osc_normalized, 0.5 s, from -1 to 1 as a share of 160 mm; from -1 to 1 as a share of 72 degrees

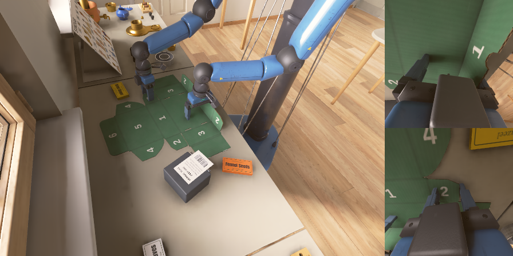R 581 -183 14, 0 6 -100, 7 -100 -6, 51. L 432 34 15, 0 -6 -100, -100 4 0, 94. Base. Camera 828 587 710, -36 -54 -76, -86 51 5

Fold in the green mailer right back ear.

[-0.010, 0.003, 0.025, 0.038, -0.134, -0.019, -0.06, 0.000, 0.000, 0.000, 0.000, 0.002, -0.004, -1.00, 0.000, 0.000, 0.000]
